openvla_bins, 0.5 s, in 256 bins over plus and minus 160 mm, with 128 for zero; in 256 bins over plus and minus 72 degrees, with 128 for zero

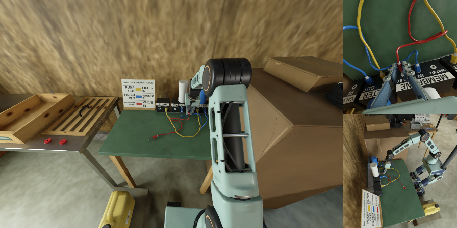R 137 -15 868, 1 52 85, -100 -4 4, 17. Base. Head 3 41. Camera 615, 0 -76 -65

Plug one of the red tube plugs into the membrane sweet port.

128 125 131 128 128 128 0 128 128 128 128 128
